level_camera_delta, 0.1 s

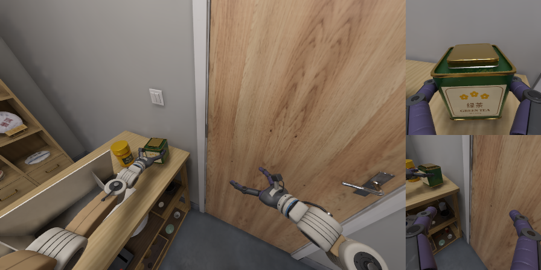R 177 451 315, -41 34 85, 90 0 44, 125, tips 0 -71 146, 0 71 147. L -276 549 555, 15 26 95, 99 0 -16, 96, tips 0 58 147, 0 -55 147. Base. Head 0 38. Camera 1495, 0 62 79, 100 0 0

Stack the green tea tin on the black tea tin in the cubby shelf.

R500500500t500500500i500500500 L500470500500500500486t500469498i500546493 B500500500
